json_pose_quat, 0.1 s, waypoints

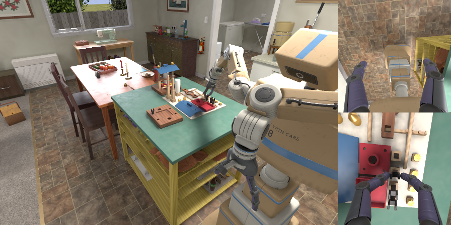R -216 -749 72, 1 -26 -97, -100 -6 0, 23, tips 0 -19 146, 0 21 146. L 407 41 264, 0 0 -100, 0 -100 0, 126, tips 0 75 146, 0 -74 147. Base. Camera 764 242 768, -44 -72 -53, -85 53 -2
{"right": {"position": [-0.216, -0.749, 0.072], "rotation": [0.089, 0.721, -0.681, 0.095], "gripper": 0.023, "thumb": [0.000, -0.019, 0.146], "index": [0.000, 0.021, 0.146]}, "left": {"position": [0.407, 0.041, 0.264], "rotation": [0.001, -1.000, 0.000, 0.001], "gripper": 0.126, "thumb": [0.000, 0.075, 0.146], "index": [0.000, -0.074, 0.147]}, "base": [0.000, 0.000, 0.000]}

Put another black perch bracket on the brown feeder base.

{"right": {"position": [-0.216, -0.749, 0.071], "gripper": 0.003, "thumb": [0.000, -0.004, 0.140], "index": [0.000, -0.001, 0.138]}, "left": {"position": [0.408, 0.040, 0.264], "rotation": [0.001, -1.000, 0.000, 0.000]}, "base": [-0.001, 0.000, 0.001]}
